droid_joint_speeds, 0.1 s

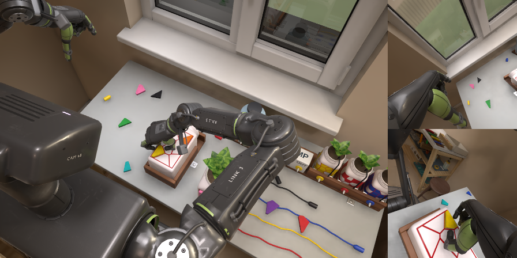R joints 93 17 -121 97 -52 34 116, 354 39 104, 0 0 -100, -44 90 0, 18, tips 17 23 107, 17 68 107, 6 44 69, -10 40 61, -22 40 56. L joints 96 70 -59 123 83 -97 50, 411 289 422, 0 0 -100, -100 0 0, 67, tips 15 9 124, 15 -102 125, 6 -44 75, -10 -40 66, -21 -39 60. Torso joints 448. Base. Camera -13 -288 1032, 45 24 -86, 46 -89 0

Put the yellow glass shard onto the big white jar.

[0.16, 0.04, 0.05, 0.11, 0.05, 0.06, 0.08, 0.82, 0.000, 0.000, 0.000, 0.000, 0.000, 0.000, 0.000, 0.000, 0.000, 0.000, 0.000, 0.000, 0.000, 0.000, 0.000, -0.16, 0.14, 0.02, 0.02, 0.09, 0.29, -0.38, 0.49, 0.000, -0.014, -0.009, 0.000, 0.016, -0.018, 0.000, 0.000, 0.000, 0.000, 0.000, 0.000, 0.000, 0.000, 0.000, 0.000, 0.000, 0.000, 0.00]
